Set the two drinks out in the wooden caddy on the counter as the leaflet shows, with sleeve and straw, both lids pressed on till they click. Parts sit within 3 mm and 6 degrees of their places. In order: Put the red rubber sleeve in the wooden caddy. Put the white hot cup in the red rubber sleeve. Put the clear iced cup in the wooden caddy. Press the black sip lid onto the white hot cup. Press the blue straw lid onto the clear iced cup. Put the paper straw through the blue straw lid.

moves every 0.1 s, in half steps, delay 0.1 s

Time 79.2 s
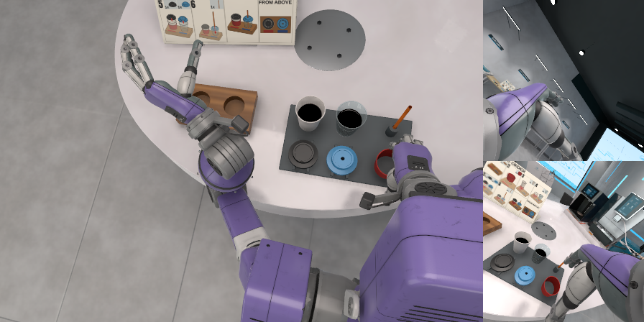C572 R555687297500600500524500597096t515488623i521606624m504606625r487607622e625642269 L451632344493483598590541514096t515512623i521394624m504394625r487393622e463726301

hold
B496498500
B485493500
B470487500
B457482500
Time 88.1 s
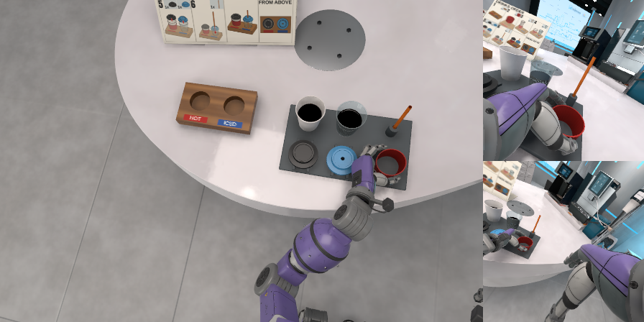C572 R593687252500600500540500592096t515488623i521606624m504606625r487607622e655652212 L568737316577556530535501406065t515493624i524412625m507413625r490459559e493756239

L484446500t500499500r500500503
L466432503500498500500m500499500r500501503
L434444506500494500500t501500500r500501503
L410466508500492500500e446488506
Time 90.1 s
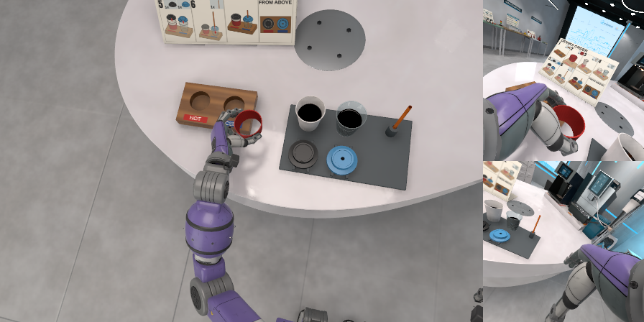C572 R593687252500600500540500592096t515488623i521606624m504606625r487607622e655652212 L473722344565556551562500422067t515494624i524412625m506412625r490460565e452738238

L409500566500488500500t500499500
L411500566502488502500
L411498566502488502500
L413500564500490502500
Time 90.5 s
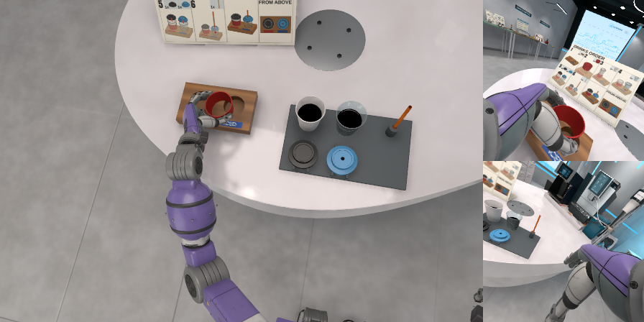C572 R593687252500600500540500592096t515488623i521606624m504606625r487607622e655652212 L453722359561556556568500426067t515494624i524412625m506412625r490460565e451730247

L424508556500490500500
L440518545500492500500
L468528527500494502500
L488530512
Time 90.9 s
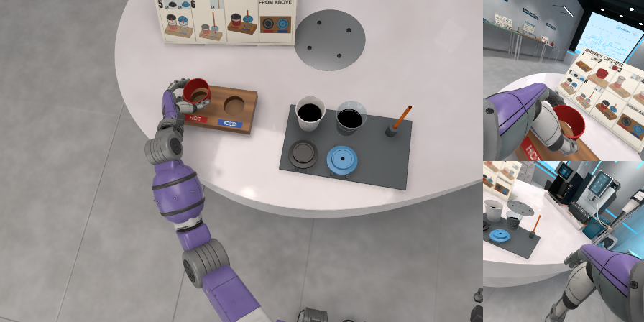C572 R593687252500600500540500592096t515488623i521606624m504606625r487607622e655652212 L441724368559556559571500429067t515494624i524412625m506412625r490460565e452723254

L499522504
hold
hold
hold
hold
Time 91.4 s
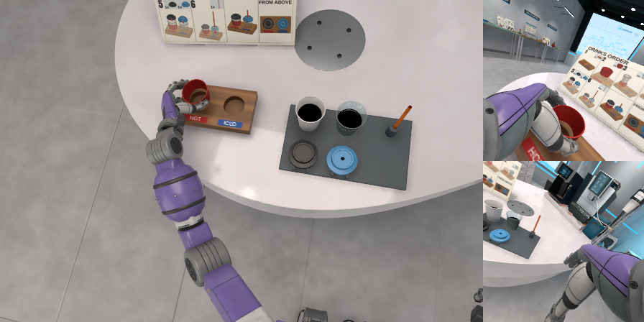C572 R593687252500600500540500592096t515488623i521606624m504606625r487607622e655652212 L440728368557556559572501430067t515494624i524412625m506412625r490460565e453723254

hold
L502506500496500503500
L502512498493500505500
L502514498495500505500
L502514500496500503500
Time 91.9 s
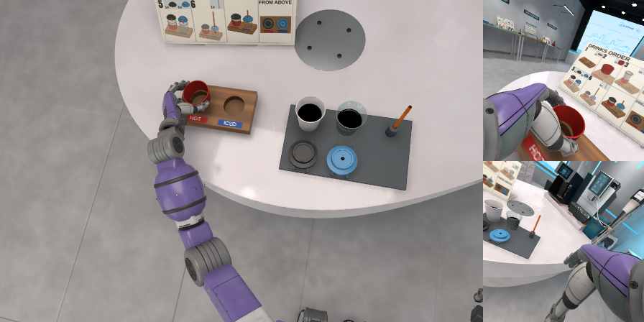C572 R593687252500600500540500592096t515488623i521606624m504606625r487607622e655652212 L440730368556559558572500430067t515494624i524412625m506412625r490460565e453723254

L500512500
L500504500
hold
hold
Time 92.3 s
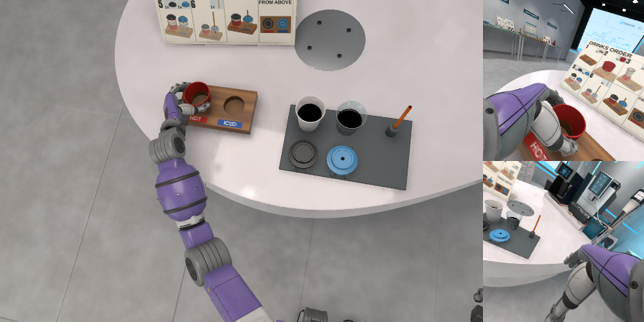C572 R593687252500600500540500592096t515488623i521606624m504606625r487607622e655652212 L440731368556560557572500430067t515494624i524412625m506412625r490460565e454723254

L500502500t500499500i500501500
Lt500499500i500501500
Lt500501500i500499500
L500500500t500502500i500498500m500498500
Lt500503500i500497500m500497500
Lt500503500i500497500m500497500
L500498500t500506500i500494500m500493500
Lt500507500i500494500m500493500r500500501
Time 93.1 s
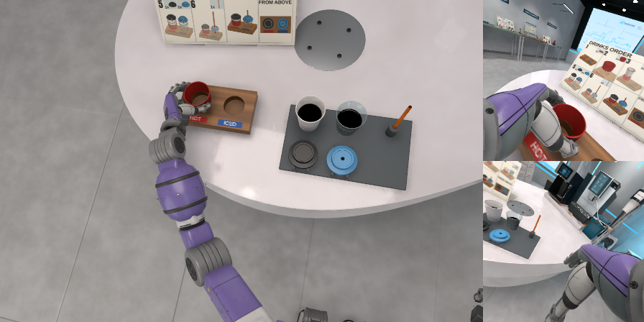C572 R593687252500600500540500592096t515488623i521606624m504606625r487607622e655652212 L440731368556560557572500430074t515497624i524408625m506409625r490460565e454723254

hold
hold
L495490495
L488476488
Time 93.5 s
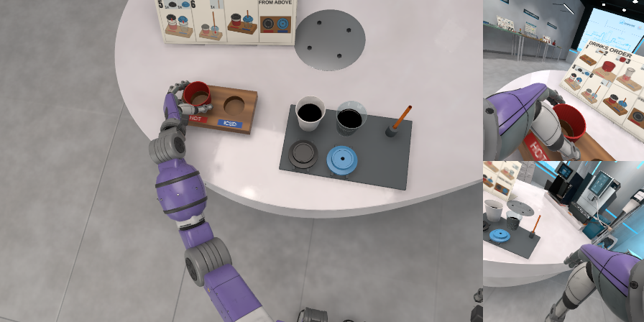C572 R593687252500600500540500592096t515488623i521606624m504606625r487607622e655652212 L440731368556560557572500430086t515504624i524403625m506403625r490460566e453723254

L485458478
L489448469500502500500
L518452469500504502500
L550468472502506502500
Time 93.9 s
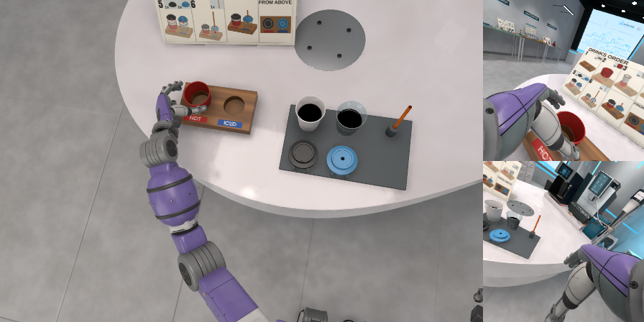C572 R593687252500600500540500592096t515488623i521606624m504606625r487607622e655652212 L439721362556561557571501430086t515504624i524403625m506403625r490460566e449722251

L582482478502506502500
L598490477502506500500
L606492478502508500500
L604492478502508502500
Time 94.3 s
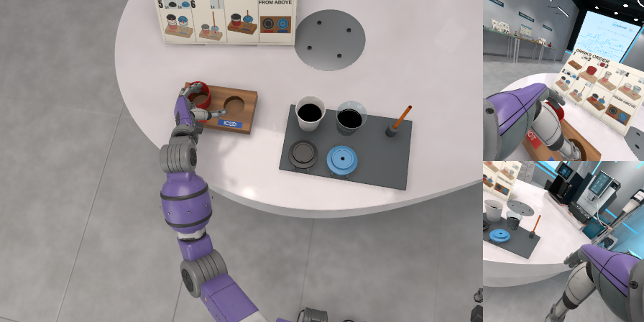C572 R593687252500600500540500592096t515488623i521606624m504606625r487607622e655652212 L456718358557560556569502427086t515504624i524403625m506403625r490460566e450727248

L604492478502508502500
L604494478502508502500
L608494480502508500500
L604492480500508500500
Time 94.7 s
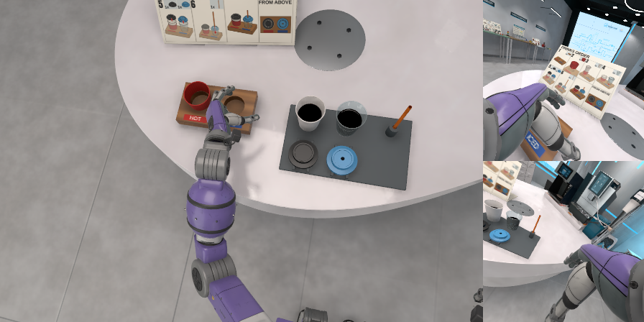C572 R593687252500600500540500592096t515488623i521606624m504606625r487607622e655652212 L480717352559560554564505424086t515504624i524403625m506403625r490460566e457734247

L604490478500508502500
L604492478502508502500e530512514
L602492478502508502500
L590492480502508502500
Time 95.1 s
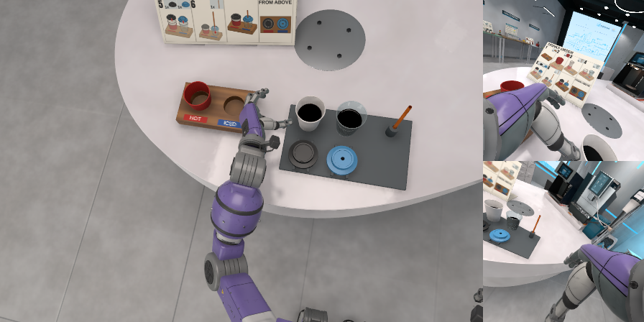C572 R593687252500600500540500592096t515488623i521606624m504606625r487607622e655652212 L502715348561560551560506421086t515504624i524403625m506403625r490460566e464737250

L567494486
L543498491500504500500
L520500497
hold
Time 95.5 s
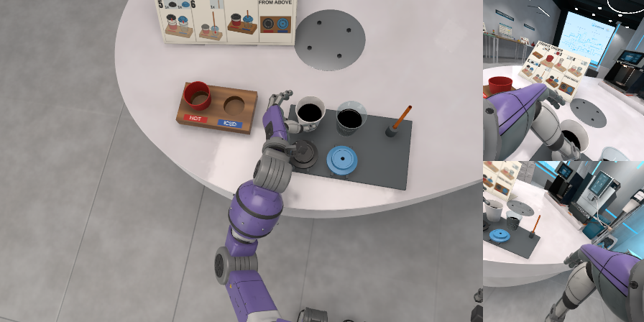C572 R593687252500600500540500592096t515488623i521606624m504606625r487607622e655652212 L512714346562560550558507419086t515504624i524403625m506403625r490460566e468738253

hold
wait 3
L505510503
L511522508
L520538513
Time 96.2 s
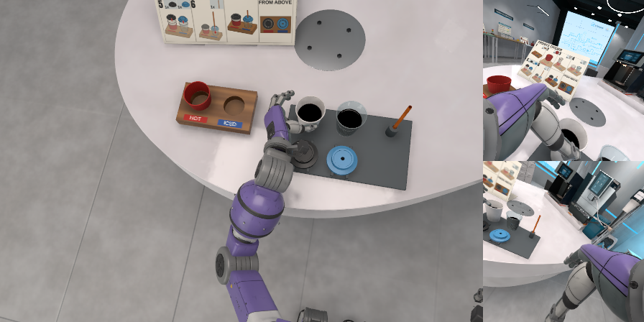C572 R593687252500600500540500592096t515488623i521606624m504606625r487607622e655652212 L513715346563560550558507419086t515504624i524403625m506403625r490460566e469739252

L527546516
L524542514
L516530512
L507516507
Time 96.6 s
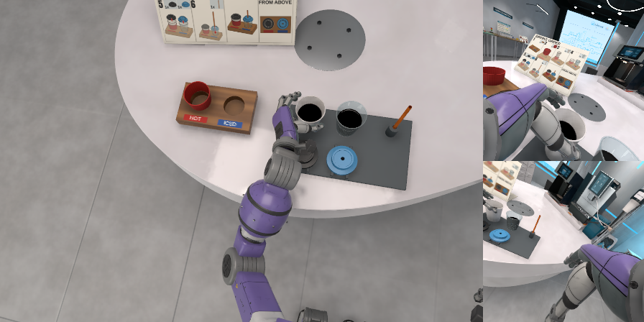C572 R593687252500600500540500592096t515488623i521606624m504606625r487607622e655652212 L518724349563560550558507419086t515504624i524403625m506403625r490460566e473742251

L502504502
hold
hold
L500502500t500497500i500503500m500503500
Lt500495500i500505500m500505500
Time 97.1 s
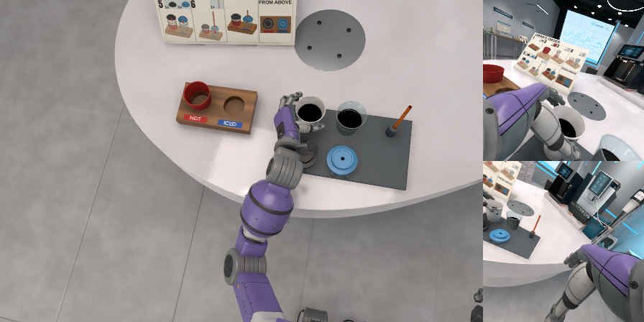C572 R593687252500600500540500592096t515488623i521606624m504606625r487607622e655652212 L518725350563560550558507419085t515503624i524404625m506403625r490460566e473743251

Lt500495500i500505500m500505500
L500498500t500495500i500505500m500505500
Lt500495500i500505500m500505500
Lt500495500i500505500m500505500
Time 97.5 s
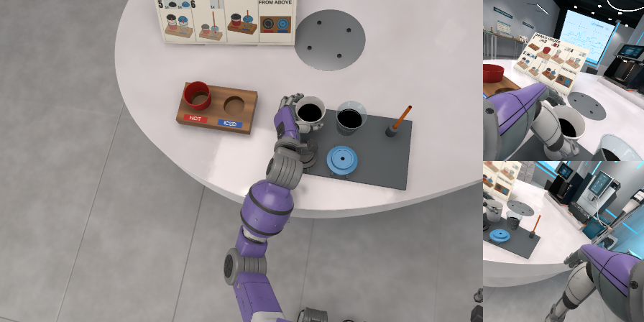C572 R593687252500600500540500592096t515488623i521606624m504606625r487607622e655652212 L518725350563560550558507419073t515497624i524410625m506409625r490460566e473743251

Lt500495500i500501500m500505500
Lt500501500m500505500
Lt500501500m500501500
Lt500493500i499505500m500502499
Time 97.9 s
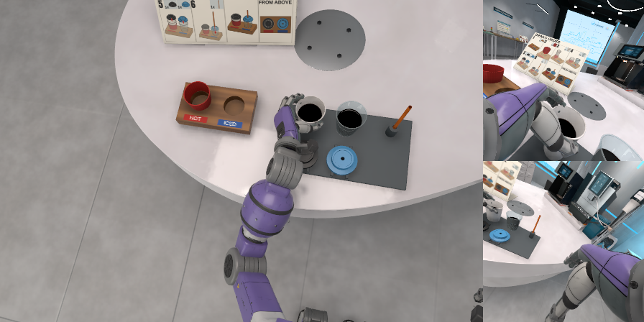C572 R593687252500600500540500592096t515488623i521606624m504606625r487607622e655652212 L518725350563560550558507419070t515497624i524411625m506414625r490460566e473743251

Lt500485500i499507500m500504499r500500497
Lt501481499i499509500m500507499
L500498500r500500497
L500486500t501482499i500510500m500508499r500500497
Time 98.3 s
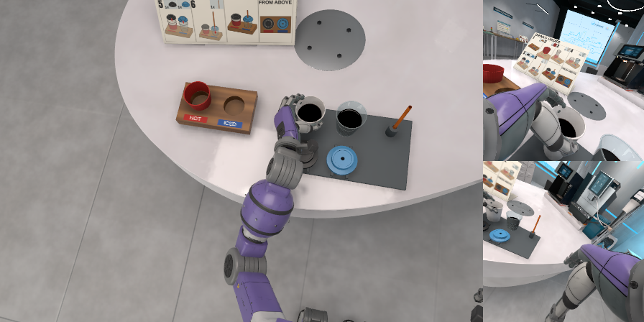C572 R593687252500600500540500592096t515488623i521606624m504606625r487607622e655652212 L518725350563560550558507419066t515494624i523412625m506414625r490459563e474743251

L496470501
L478450503502498500500t501483499m500509499r500500497
L457440509502496500500e477466522
L427448515500496500500r500499497
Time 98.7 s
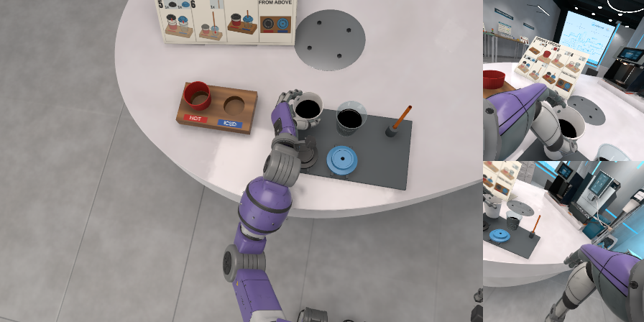C572 R593687252500600500540500592096t515488623i521606624m504606625r487607622e655652212 L514716351562560551559507420066t515494624i524412625m506414625r490459559e472738254

L406464520500494500500
L394472524500492500500
L392474524500492500500t502483499r500499498
L396474522500494500500
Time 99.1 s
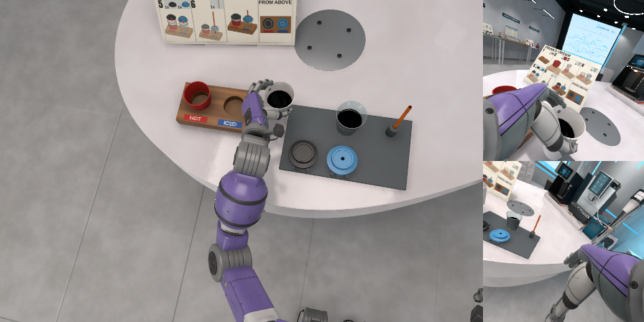C572 R593687252500600500540500592096t515488623i521606624m504606625r487607622e655652212 L493710356559560554563507422065t514494624i524412625m506414625r490458557e463732255

L396476522500494500500
L392474524500492500500
L396476524500492500500
L394474522502492500500
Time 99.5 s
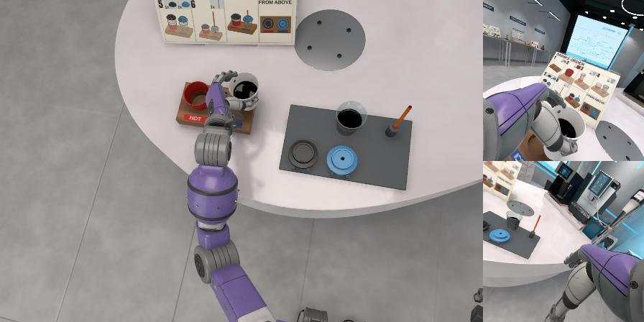C572 R593687252500600500540500592096t515488623i521606624m504606625r487607622e655652212 L474705360557560556566507425066t515494624i524412625m506414625r490458556e458727255

L396476522500492500500
L394474522500492500500
L398476522500492502500
L414488519500492502500
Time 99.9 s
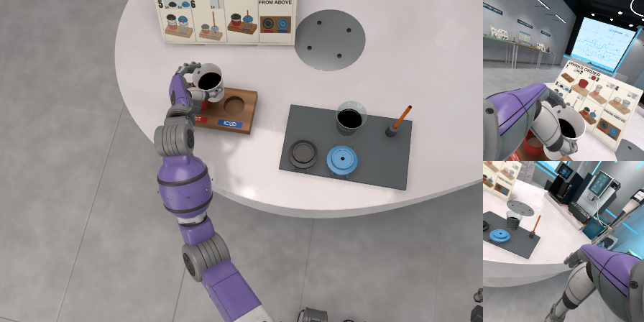C572 R593687252500600500540500592096t515488623i521606624m504606625r487607622e655652212 L449700366554560559570507429066t515494624i524412625m506415625r490458556e452715258

L437504514
L463518508500496500500
L484524504
L496520503t503482499i499509500m499508499r499499500
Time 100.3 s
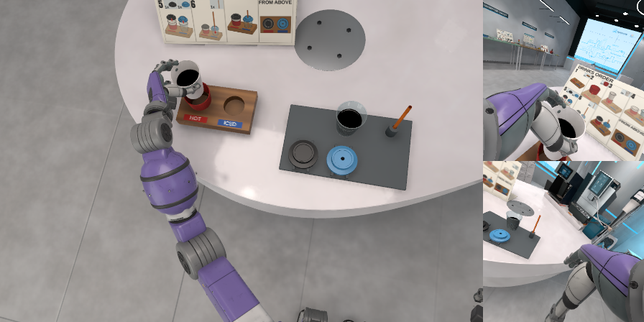C572 R593687252500600500540500592096t515488623i521606624m504606625r487607622e655652212 L440702368553560560572507430066t515494624i524412625m506415625r490458556e452712259

hold
hold
hold
hold
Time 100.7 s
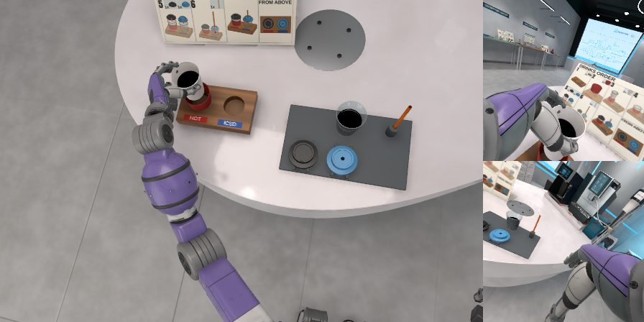C572 R593687252500600500540500592096t515488623i521606624m504606625r487607622e655652212 L440703368553560560572507431065t516494624i524412625m506415625r489457556e452713259

L502510500
L504520499
L504534499
L502542500
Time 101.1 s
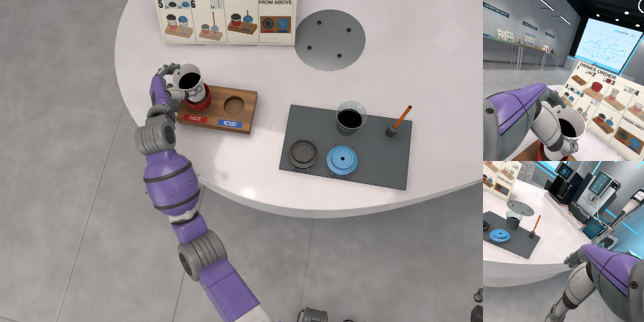C572 R593687252500600500540500592096t515488623i521606624m504606625r487607622e655652212 L440706368553560560572507431065t516494624i523412625m506415625r489457556e452714258

L500552500498500500500t501483499
L500558500
L500556500
L500550498e498520484
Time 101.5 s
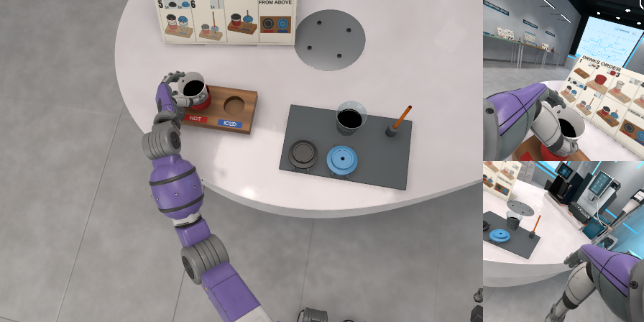C572 R593687252500600500540500592096t515488623i521606624m504606625r487607622e655652212 L440719368553561560572506430066t516494624i523412625m506415625r489457556e453721255

L500536498
L500522498
L500510500
hold
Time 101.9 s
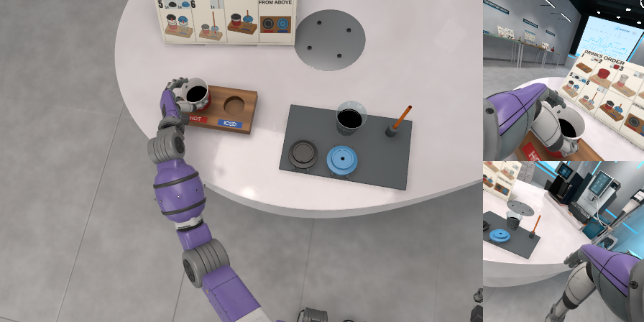C572 R593687252500600500540500592096t515488623i521606624m504606625r487607622e655652212 L440724368552561560572506431065t516494624i524412625m506415625r489457556e452723254

Lt500483499m501507499
hold
Lt500487500i500507500m500506500
L500502500t500496500i500502500m499502500
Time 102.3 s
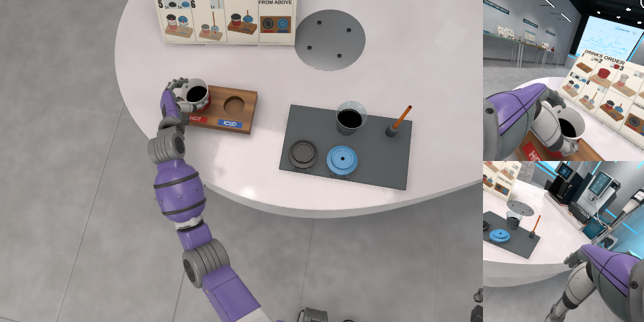C572 R593687252500600500540500592096t515488623i521606624m504606625r487607622e655652212 L440724368552561560572506431066t515494624i524412625m506415625r489457556e452723254

Lt500501500i500499500m499500500
Lt500501500i500499500m500499500
Lt500501500i500498500m500498500
L500500500t500502500i499498500m500497500
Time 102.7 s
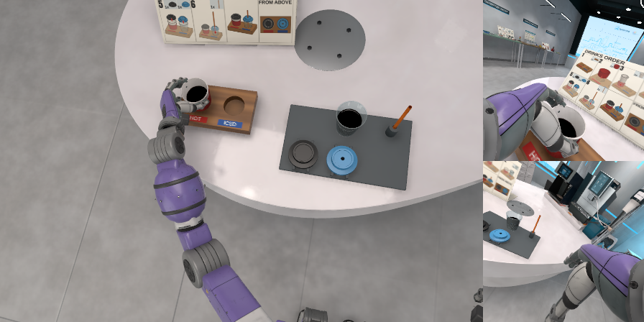C572 R593687252500600500540500592096t515488623i521606624m504606625r487607622e655652212 L440725368552561560572506431070t516496624i524410625m506413625r489457556e452723254

Lt500505500i499495500m500493500r500501502
Lt500508500i500493500m500490500r500501505
Lt500506500m500493500
Lr500501505
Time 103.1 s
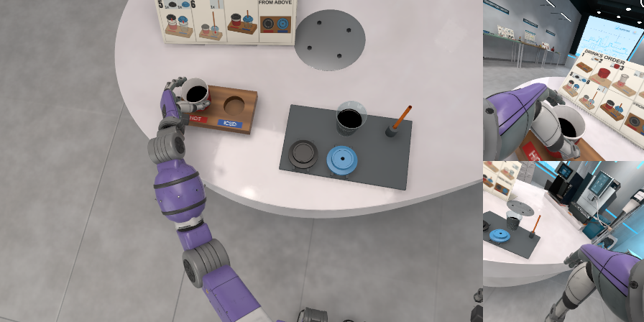C572 R593687252500600500540500592096t515488623i521606624m504606625r487607622e655652212 L440725368552561560572506431084t516503624i523404625m506404625r489458559e452723254

Lr501501505
L500498500r501501504
L495488497r500501503
L493472491r500501502
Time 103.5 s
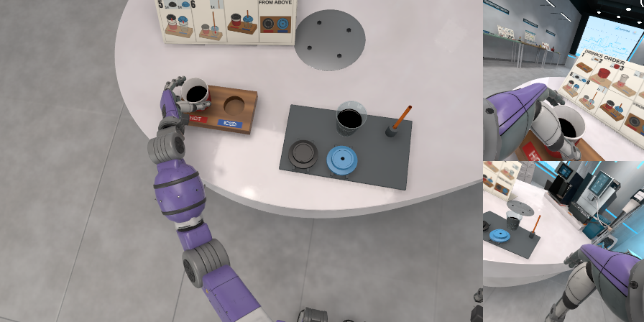C572 R593687252500600500540500592096t515488623i521606624m504606625r487607622e655652212 L440724368552561560572506431086t515504624i524403625m506403625r490459565e452722254

L489448481
L492434473
L518440469500502500500
L550458470500502498500
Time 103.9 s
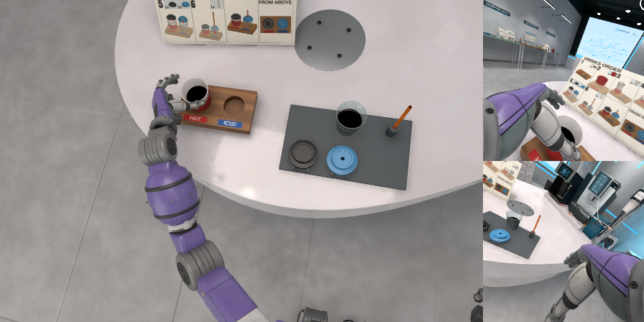C572 R593687252500600500540500592096t515488623i521606624m504606625r487607622e655652212 L440712362553561560572506431086t515504624i524403625m506403625r490460566e449720252

L581482474500502498500
L599498475500504498500
L610508475
L610508475499504496500
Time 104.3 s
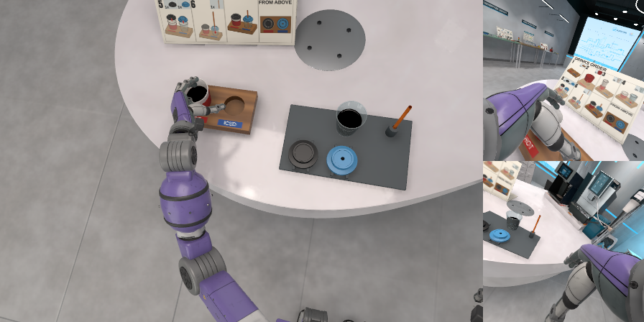C572 R593687252500600500540500592096t515488623i521606624m504606625r487607622e655652212 L459710357554560559571506430086t516504624i524403625m506403625r490460566e451727249

L610508475499504496500
L608506476497504496500
L608508476498504498500
L606506478500504498500
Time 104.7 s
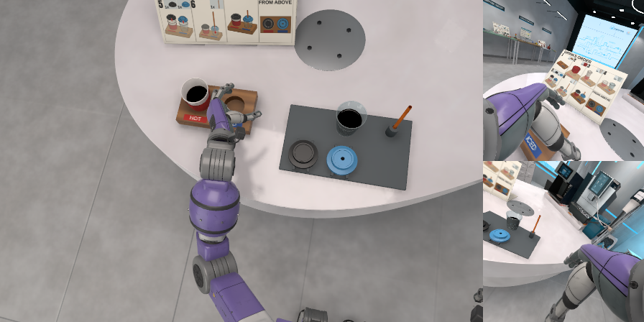C572 R593687252500600500540500592096t515488623i521606624m504606625r487607622e655652212 L479711352556559558570504428086t516504624i524403625m506403625r490460566e456732249

L608508476500504498500
L608506476500504498500e538518512
L608506476499504496500
L608506476499504496500
